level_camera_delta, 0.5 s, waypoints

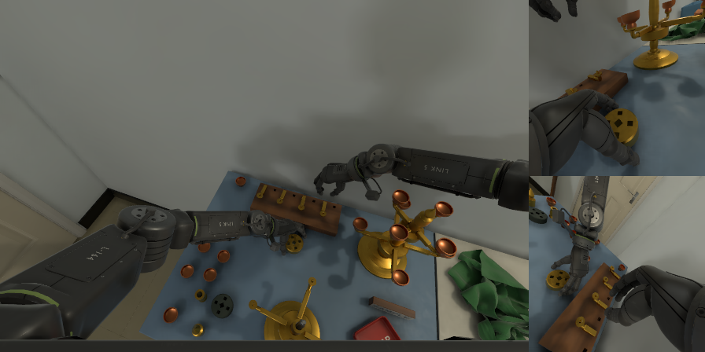R 180 608 376, 0 100 0, -94 0 34, 18, tips 13 24 104, 20 54 105, 5 54 105, -9 34 56, -18 33 50. L 93 774 284, 28 91 -31, -75 0 -66, 76, tips 13 5 104, 20 -84 105, 5 -84 105, -8 -34 55, -18 -33 50. Base. Head 0 54. Camera 790, 0 81 58, 100 0 0

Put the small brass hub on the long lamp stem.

R500500500500500500500t500500500i500500500m500500500l499500499 L500500500500500500480t500489500i500509500m500510500r500500499l500500500 B500500500 E501500
